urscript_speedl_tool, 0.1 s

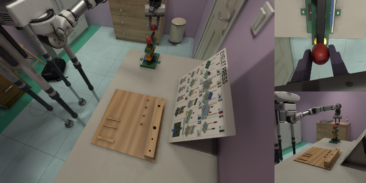R 87 415 800, 0 100 0, -100 0 6, 32. Base. Camera 639, -4 81 59, 100 5 0

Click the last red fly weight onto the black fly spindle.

speedl(in_tool([0.004, 0.006, 0.027, 0.00, 0.00, 0.00]), a=5)
rq_move(208)
set_base([0.000, 0.000, 0.00])
